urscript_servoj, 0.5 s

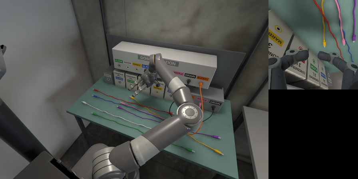R joints 42 75 99 90 -98 97 -131, 670 137 973, 11 29 -95, -89 46 4, 20, tips 0 -23 158, 30 125 157, 0 21 160, -30 125 157. Torso joints 675. Base. Camera -73 -213 1648, 65 40 -65, 50 -86 -2
servoj([0.7315, 1.3057, 1.7236, 1.5726, -1.7160, 1.6963, -2.2918])
rq_move(221)
set_thumb([0.000, -0.023, 0.158])
set_index([0.030, 0.125, 0.157])
set_middle([0.000, 0.021, 0.160])
set_ring([-0.030, 0.125, 0.157])
set_torso([0.675])
set_base([0.000, 0.000, 0.0000])

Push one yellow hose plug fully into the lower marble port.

servoj([0.5967, 1.4254, 1.6450, 1.5888, -1.7340, 1.6004, -2.4099])
set_index([0.030, 0.124, 0.157])
set_ring([-0.030, 0.124, 0.157])
set_torso([0.673])
set_base([0.000, 0.000, -0.0001])
